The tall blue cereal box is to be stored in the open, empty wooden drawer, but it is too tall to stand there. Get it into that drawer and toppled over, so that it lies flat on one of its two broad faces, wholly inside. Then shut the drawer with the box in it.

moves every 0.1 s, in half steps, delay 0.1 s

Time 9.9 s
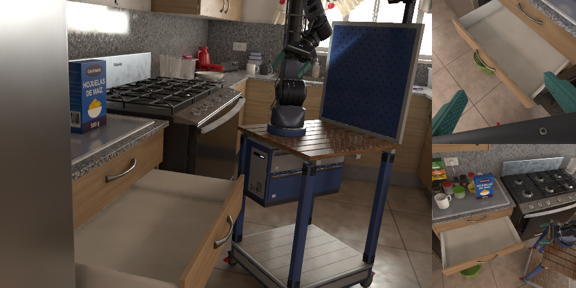C515 R567537653443574464431481570110e594438786

hold
R487498491498504496500
R466498479491510491500
R437496459485518483500
R413496444480524477500
R398494432478528474500
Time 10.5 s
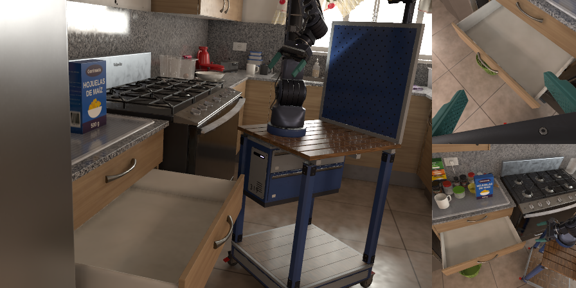C515 R561537649445575464435489575110e595438784

R390492430476532472500
R386492431474532472500
R384492433474534472500
R381492437476534472500
R381492439478534472500
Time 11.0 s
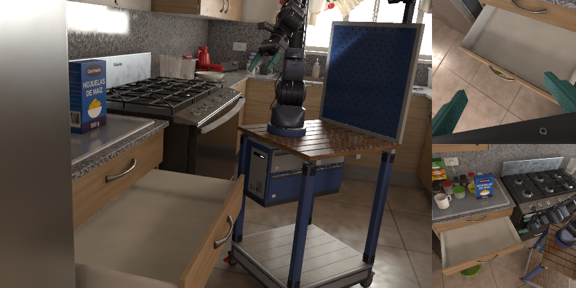C515 R537535634453580462456516588110e594436768

R377492443478534472500
R378492447478534472500
R374492454478534472500
R372492458478534472500
R371492464480536471500
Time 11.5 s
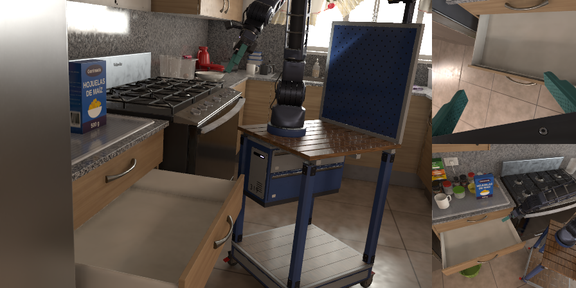C515 R510534622461583460485537592110e590437749

R371494470480536471500
R370494476482536471500e456520421
R368494482482536473500
R367494490482536473500
R365494498482538473500
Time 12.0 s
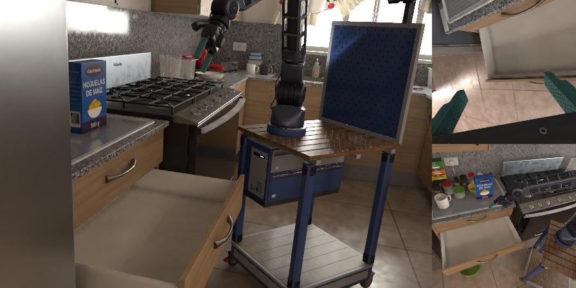C515 R482532616468585458519549585110e581441731

R366496506484538471500
R369496512484538471500
R369496522484536473500
R370496530484538473500e429532459
R373496540486538473500e429534463
